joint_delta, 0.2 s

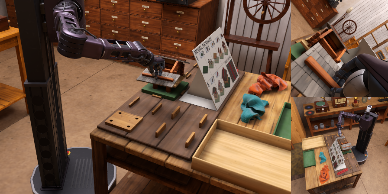R joints 94 82 -112 116 102 -24 -41, 454 -245 189, 31 7 -95, 50 84 23, 8, tips 13 28 104, 20 48 106, 5 49 105, -8 35 48, -18 34 43. Torso joints 748. Base. Camera 324 -1482 778, 6 87 -49, 100 -5 3

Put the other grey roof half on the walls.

R500471508577300556740492t501514495i498492497m500494498r500501499l500501499 B500500500
